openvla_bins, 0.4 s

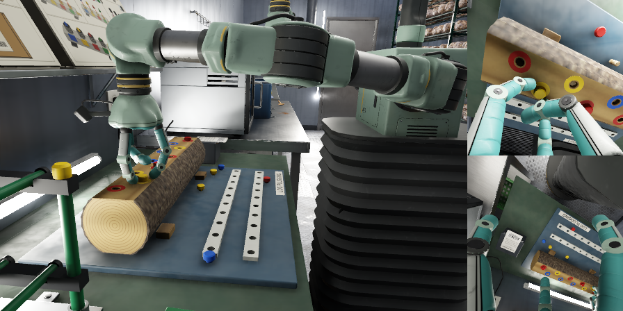R 135 -284 1034, -2 97 26, -10 26 -96, 142, tips 0 -82 147, 71 41 147, -71 41 147. L -180 32 640, -2 97 26, -74 -19 64, 34, tips 0 -25 111, 21 -12 147, -21 -13 147. Base. Camera 331, 2 -97 -26

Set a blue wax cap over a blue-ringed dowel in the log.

128 128 128 128 128 128 255 128 128 128 128 128 128 128 128 128 138 119 118 126 150 135 61 128 128 127 128 128 128 128 128 128 128 128 128
